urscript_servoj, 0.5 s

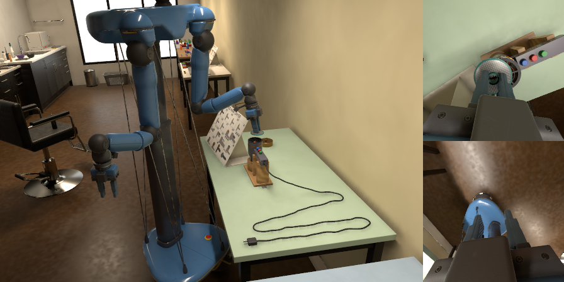R joints 80 -6 117 0 -111 -25, 132 -520 188, 0 0 -100, -82 -58 0, 40. L joints 11 -14 133 -1 -107 -2, 364 275 237, 20 5 -98, 17 -98 -1, 19. Torso joints 833. Base. Camera 1163 -1146 886, -57 72 -40, 80 60 -5
servoj([1.3988, -0.1016, 2.0391, -0.0022, -1.9406, -0.4425]) # right
rq_move(146) # right
servoj([0.1990, -0.2453, 2.3132, -0.0088, -1.8607, -0.0309]) # left
rq_move(202) # left
set_torso([0.833])
set_base([0.000, 0.000, 0.0000])

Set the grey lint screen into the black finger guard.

servoj([0.1252, -0.2575, 2.3019, 0.0099, -1.8377, -0.0369]) # left
rq_move(254) # left
